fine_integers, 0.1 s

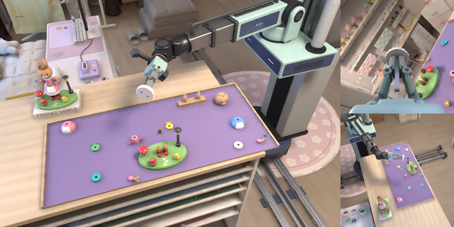R 773 341 1078, 49 87 1, 54 -30 -79, 6. Base. Camera 879 1042 1669, -17 -68 -71, -96 29 -4
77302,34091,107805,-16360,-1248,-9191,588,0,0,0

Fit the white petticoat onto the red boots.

77289,34306,107840,-16647,-1283,-9103,0,2,1,0
